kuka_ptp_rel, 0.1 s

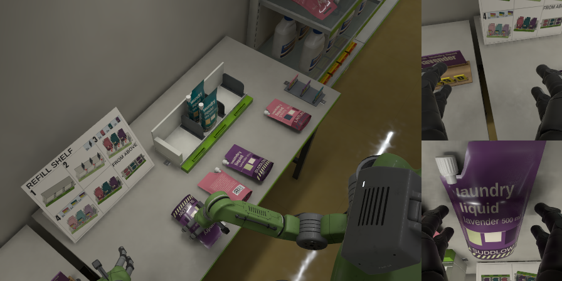R joints -27 -13 50 74 28 -115 -24, 518 -25 838, 35 -2 -94, 6 100 0, 120, tips 18 -68 147, 18 68 147, -18 68 147, -18 -68 147. L joints 28 -25 95 55 63 -108 92, 580 332 1063, 69 -17 -71, -23 -97 0, 124, tips 19 70 147, 18 -70 146, -18 -70 147, -18 70 146. Torso joints 684. Base. Camera 141 410 2195, 34 -45 -83, -80 -60 0

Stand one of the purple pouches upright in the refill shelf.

R: PTP_REL {A1 -0.18, A2 -0.41, A3 -0.62, A4 0.44, A5 -1.23, A6 1.62, A7 -0.49}
R: GRIP(98.3)
R: SET_thumb({thumb_x 0.0, thumb_y 2.4, thumb_z 0.1})
R: SET_index({index_x 0.0, index_y -3.3, index_z 0.1})
R: SET_middle({middle_x 0.0, middle_y -3.0, middle_z 0.1})
R: SET_ring({ring_x 0.0, ring_y 3.6, ring_z 0.1})
L: GRIP(124.8)
